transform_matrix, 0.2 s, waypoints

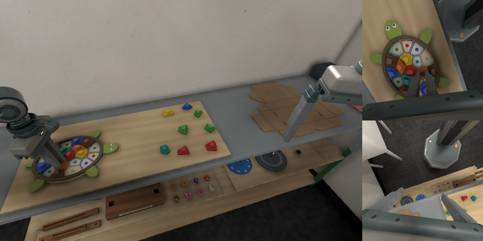R 439 -241 263, 0 0 -100, 0 100 0, 128. L 368 497 43, 0 0 -100, -97 -23 0, 15. Base. Camera 134 17 572, 69 14 -71, 20 -98 0
right matrix: -1.000 0.000 -0.002 0.439 0.000 1.000 -0.002 -0.241 0.002 -0.002 -1.000 0.263; gripper: 0.128
left matrix: 0.232 -0.973 0.000 0.368 -0.973 -0.232 -0.001 0.497 0.001 0.000 -1.000 0.043; gripper: 0.015
base: 0.000 0.000 0.000

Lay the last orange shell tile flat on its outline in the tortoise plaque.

right matrix: -1.000 0.000 -0.001 0.439 0.000 1.000 -0.001 -0.242 0.001 -0.001 -1.000 0.263
left matrix: 0.232 -0.973 -0.001 0.368 -0.973 -0.232 -0.004 0.497 0.004 0.002 -1.000 0.042; gripper: 0.030
